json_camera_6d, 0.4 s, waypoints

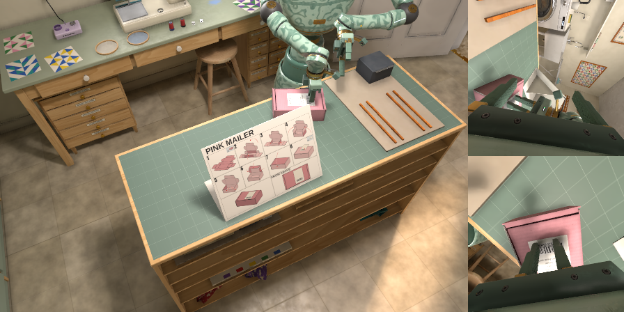R 331 -254 1574, 6 59 81, -1 81 -59, 28. L 457 -372 1514, -9 95 -31, -7 -32 -95, 110. Base. Camera 1220, -4 -59 -81
{"right": {"position": [0.331, -0.254, 1.574], "rotation": [0.998, -0.023, -0.051, -0.011, 0.811, -0.586], "gripper": 0.028}, "left": {"position": [0.457, -0.372, 1.514], "rotation": [0.994, 0.063, -0.094, -0.069, -0.317, -0.946], "gripper": 0.110}, "base": [0.000, 0.000, 0.000]}

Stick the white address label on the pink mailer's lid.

{"right": {"position": [0.323, -0.275, 1.544], "rotation": [0.998, -0.024, -0.053, -0.011, 0.816, -0.578], "gripper": 0.040}, "left": {"position": [0.457, -0.371, 1.514], "rotation": [0.994, 0.063, -0.094, -0.069, -0.317, -0.946], "gripper": 0.110}, "base": [0.000, 0.000, 0.000]}
